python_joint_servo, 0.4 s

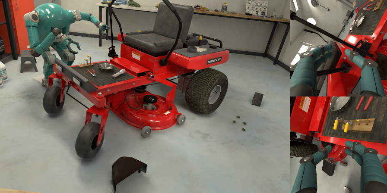R joints 67 24 -8 124 37 -91 132, 582 -37 584, 50 55 -67, 21 -82 -52, 32, tips 0 -25 146, 12 24 146, -12 24 146. L joints -25 58 50 140 6 -1 86, 467 390 707, 95 -29 -10, -19 -30 -93, 32, tips 0 25 145, 12 -24 146, -12 -24 146. Torso joints 126. Base. Camera 2377 -1113 1189, -58 68 -45, 73 68 10
right.servo_j([1.162, 0.421, -0.132, 2.166, 0.652, -1.589, 2.304])
right.gripper.move(0.032)
right.move_thumb(0.000, -0.025, 0.146)
right.move_index(0.012, 0.024, 0.146)
right.move_middle(-0.012, 0.024, 0.146)
left.servo_j([-0.436, 1.006, 0.877, 2.447, 0.112, -0.026, 1.507])
left.gripper.move(0.032)
left.move_thumb(0.000, 0.025, 0.145)
left.move_index(0.012, -0.024, 0.146)
left.move_middle(-0.012, -0.024, 0.146)
torso.move(0.126)
base.move(0.000, 0.000, 0.000)

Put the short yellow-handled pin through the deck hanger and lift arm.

right.servo_j([1.234, 0.404, -0.144, 2.102, 0.658, -1.640, 2.336])
right.move_index(0.012, 0.024, 0.147)
right.move_middle(-0.012, 0.024, 0.147)
left.servo_j([-0.289, 1.090, 0.640, 2.490, 0.199, -0.299, 1.582])
left.move_thumb(0.000, 0.025, 0.146)
